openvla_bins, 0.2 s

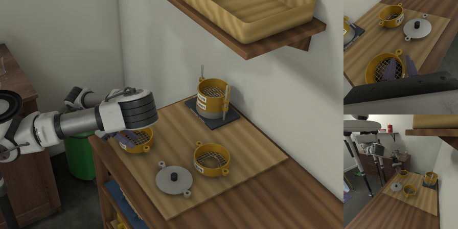R -128 86 1528, 75 60 29, -23 64 -74, 28. Camera 1138, 0 -76 -65

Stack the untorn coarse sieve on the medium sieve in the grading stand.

127 139 138 128 129 129 0
